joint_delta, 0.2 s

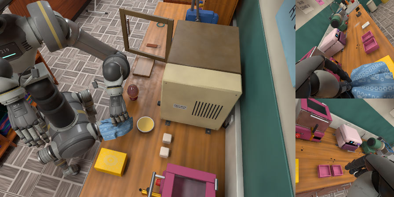R joints 109 23 -83 115 -111 97 -90, 495 20 1199, 0 0 -100, 100 0 0, 81, tips 13 -10 103, 18 89 104, 3 90 105, -11 90 102, -24 88 86. L joints 19 42 -1 127 50 -81 4, 507 251 1044, 17 -4 -99, -89 41 -17, 0, tips 15 -45 103, 19 -54 106, 5 -30 100, -10 -38 102, -23 -40 92. Torso joints 284. Camera 900 169 1727, -51 29 -81, 52 85 -2

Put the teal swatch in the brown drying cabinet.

L403506588558455524550500t504467475i497525489m500502499r500500500l500500500
